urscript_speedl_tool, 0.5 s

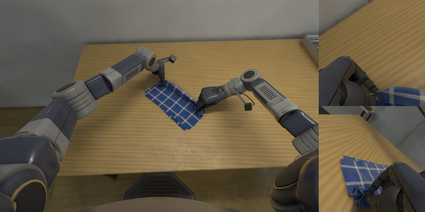R 198 652 360, -28 96 -3, -95 -28 -10, 0, tips 15 47 123, 16 61 125, 6 45 62, -10 43 56, -22 42 51. L 18 652 535, 22 96 -20, -13 -18 -98, 0, tips 16 -34 125, 17 -48 125, 6 -45 63, -10 -43 56, -22 -42 51. Base. Head 0 60. Camera 1479, 0 87 49, 100 0 0

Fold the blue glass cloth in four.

speedl(in_tool([-0.011, -0.014, -0.004, -0.03, 0.00, 0.00]), a=5) # right
rq_move(254) # right
set_thumb([0.000, 0.000, 0.000]) # right
set_index([0.000, 0.000, 0.000]) # right
set_middle([0.000, 0.000, 0.000]) # right
set_ring([0.000, 0.000, 0.000]) # right
set_little([0.000, 0.000, 0.000]) # right
speedl(in_tool([0.012, -0.014, 0.000, -0.01, 0.00, 0.00]), a=5) # left
rq_move(255) # left
set_thumb([0.000, 0.000, 0.000]) # left
set_index([0.000, 0.000, 0.000]) # left
set_middle([0.000, 0.000, 0.000]) # left
set_ring([0.000, 0.000, 0.000]) # left
set_little([0.000, 0.000, 0.000]) # left
set_base([0.000, 0.000, 0.000])
set_head([0.00, 0.00])
